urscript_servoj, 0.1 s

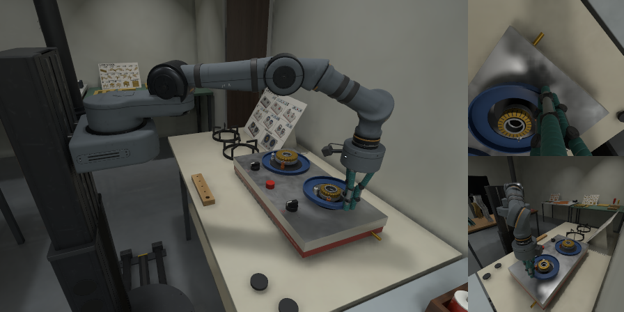R joints 8 23 77 40 -20 76 -46, 655 -281 118, 0 1 -100, -12 -99 -1, 8. Torso joints 876. Base. Camera 109 -728 588, 33 83 -45, 93 -37 1
servoj([0.1423, 0.3976, 1.3377, 0.6924, -0.3561, 1.3180, -0.7963])
rq_move(240)
set_torso([0.876])
set_base([0.000, 0.000, 0.0000])

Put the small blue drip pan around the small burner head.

servoj([0.1487, 0.3916, 1.3612, 0.6813, -0.3475, 1.3034, -0.7928])
rq_move(255)
set_base([0.000, 0.000, -0.0004])
